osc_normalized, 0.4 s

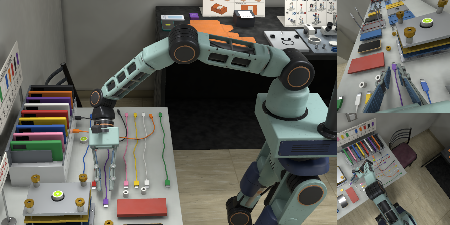R 622 137 52, -3 71 -70, 100 5 0, 23. Base. Camera 532 1285 1041, -8 -84 -53, -100 7 4

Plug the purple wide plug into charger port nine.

[-0.010, 0.094, -0.157, 0.002, 0.003, -0.011, 0.66, 0.000, 0.000, 0.000]
